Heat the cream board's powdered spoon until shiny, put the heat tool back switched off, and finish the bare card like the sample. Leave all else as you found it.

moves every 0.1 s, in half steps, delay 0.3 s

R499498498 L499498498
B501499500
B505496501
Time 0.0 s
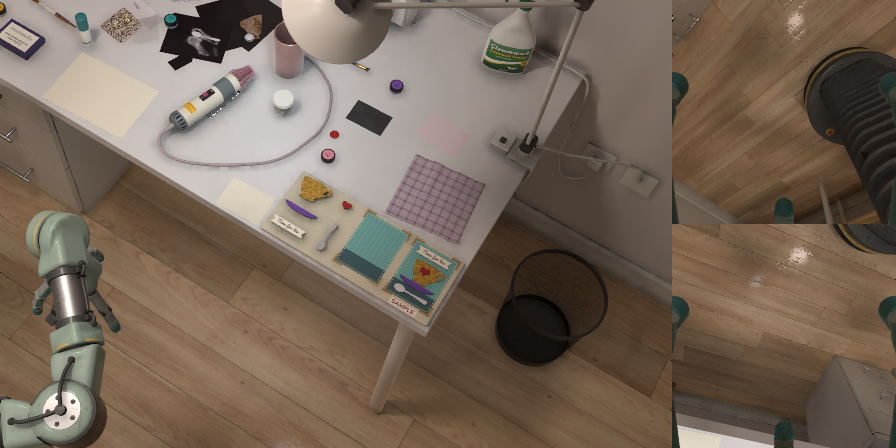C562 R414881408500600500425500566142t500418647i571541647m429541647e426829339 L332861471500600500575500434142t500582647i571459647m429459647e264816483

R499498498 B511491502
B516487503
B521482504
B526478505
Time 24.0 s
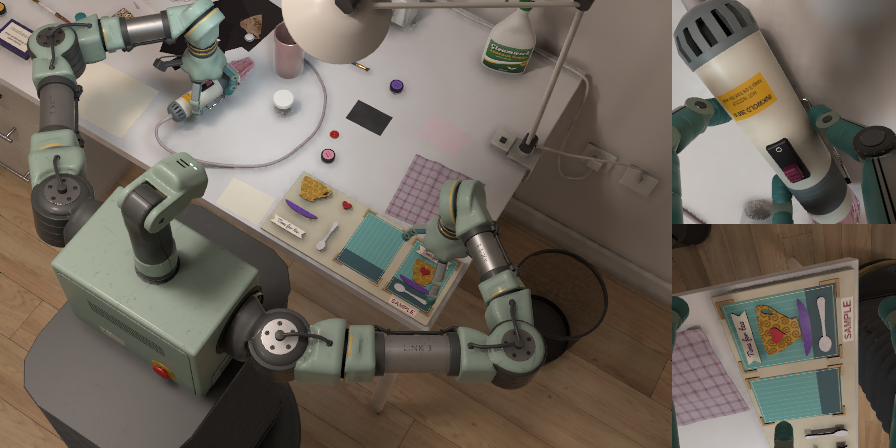C562 R579893438500600500405500470142t500418647i571541647m429541647e594833369 L458906541500600499430501571068t500529652i540475647m459474647e392847517

L499504498
L499498498
hold
hold
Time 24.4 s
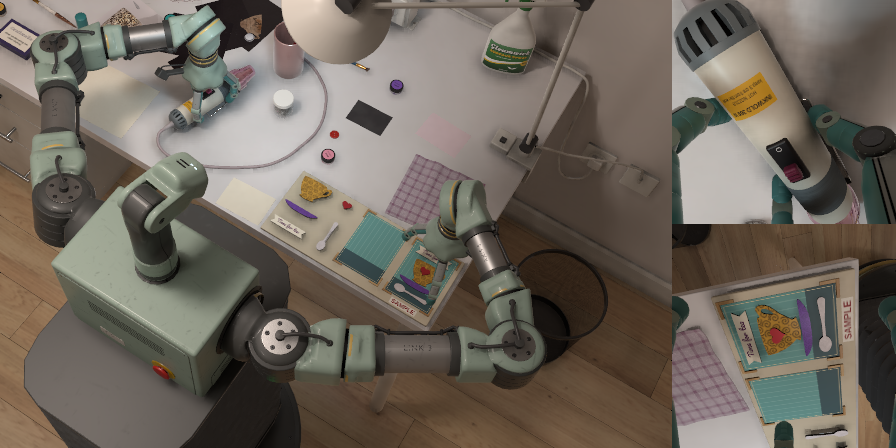C562 R579893438500600500405500470142t500418647i571541647m429541647e594833369 L458912541500600499430500571068t500529652i540475647m459474647e392852516

Lt500490498i500501500m500501500
L499494498t500499500i500500501m501500500
L499476498t500502500i502499500m498499500
L499456498t500503499i503500500m496500500
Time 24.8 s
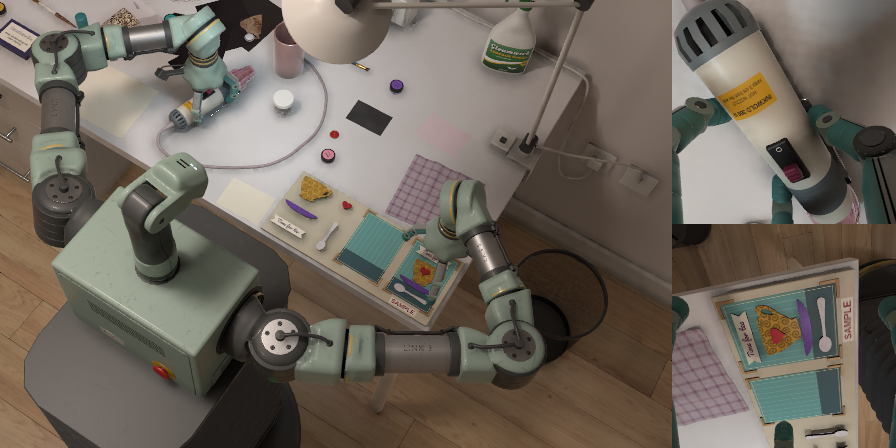C562 R579893438500600500405500470142t500418647i571541647m429541647e594833369 L458912541500600499430500572068t500529652i540475647m459474647e392852516

L502440495t500504499i504499500m495499500
L506436490t500506497i508497500m492497500
L516446483t500517495i514494499m486494499
L525460478502500499500t500526495i519491499m480491499
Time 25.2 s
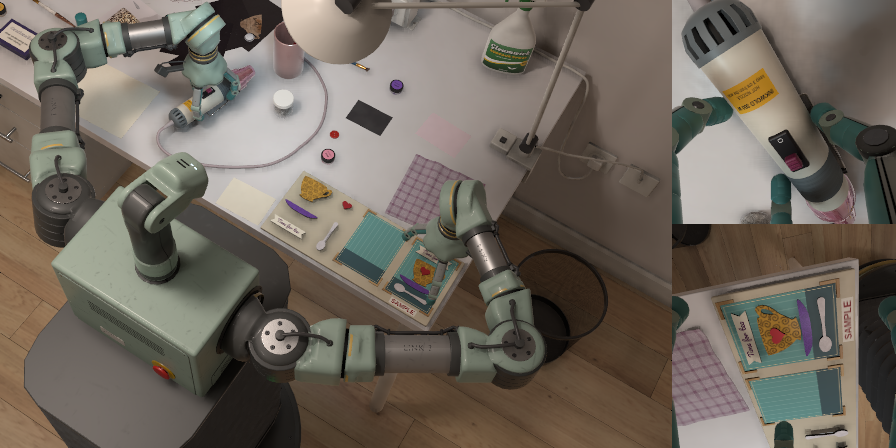C562 R579893438500600500405500470142t500418647i571541647m429541647e594833369 L458908541500600499430500572073t500532652i542473648m457473647e392850517

L521478480t500524496i518491499m481491499
Lt500514498i511494499m489494499
Li502499499m498499499
L497496499i497502500m503502500
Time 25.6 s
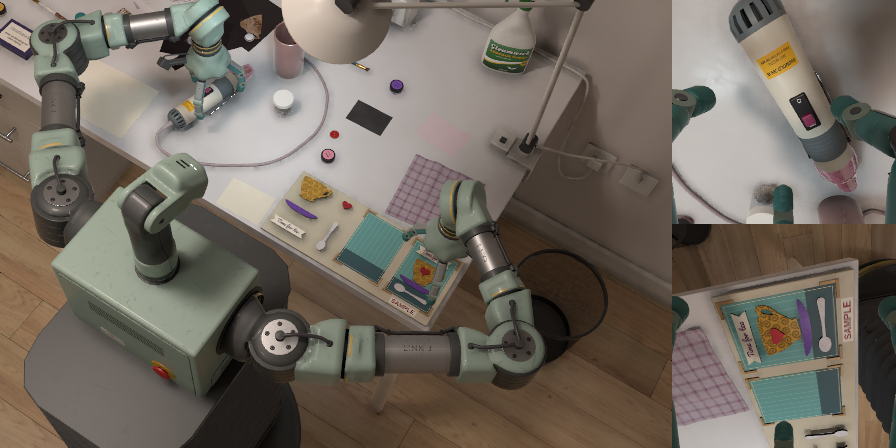C562 R579893438500600500405500470142t500418647i571541647m429541647e594833369 L462899538500600500430500572109t500552648i558466647m441466647e394845517

Li495503500m505503500
Lt500499500i495503500m506503500
Li494504500m506504500
Li494504500m506504500
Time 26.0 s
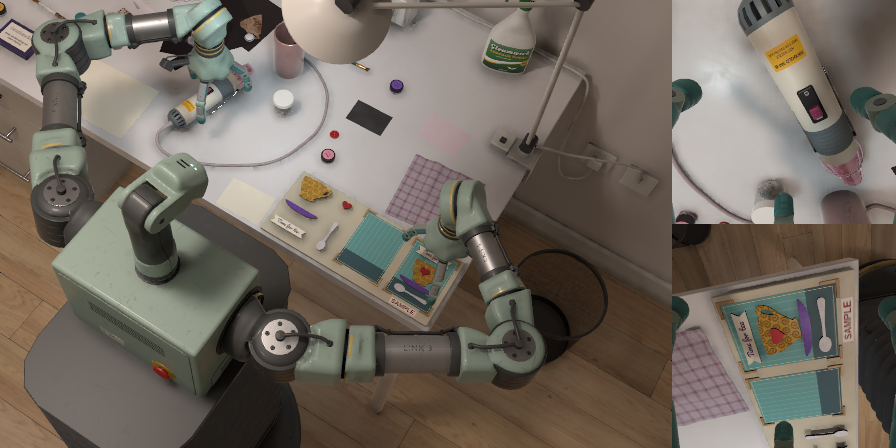C562 R579893438500600500405500470142t500418647i571541647m429541647e594833369 L462899537500600500430500572122t500561646i562464647m436463647e395845518

Li494504500m506504500
Lm505503500
hold
Rt500501500i499500500m501500500 Lm502501500
